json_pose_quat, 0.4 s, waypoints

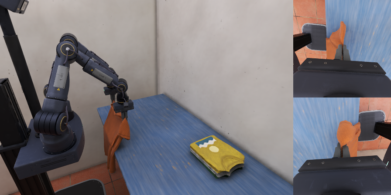R 423 -110 179, 0 0 -100, -100 -1 0, 4. L 421 185 180, -1 9 -100, 100 1 -1, 2. Base. Camera 210 -984 731, 35 84 -42, 92 -40 -4
{"right": {"position": [0.423, -0.110, 0.179], "rotation": [0.002, 0.710, -0.705, -0.002], "gripper": 0.004}, "left": {"position": [0.421, 0.185, 0.180], "rotation": [0.035, -0.704, -0.709, -0.029], "gripper": 0.002}, "base": [0.000, 0.000, 0.000]}

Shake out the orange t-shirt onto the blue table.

{"right": {"position": [0.474, -0.110, 0.144], "rotation": [0.000, 0.709, -0.705, -0.001], "gripper": 0.006}, "left": {"position": [0.472, 0.186, 0.143], "rotation": [0.033, -0.704, -0.709, -0.029], "gripper": 0.000}}
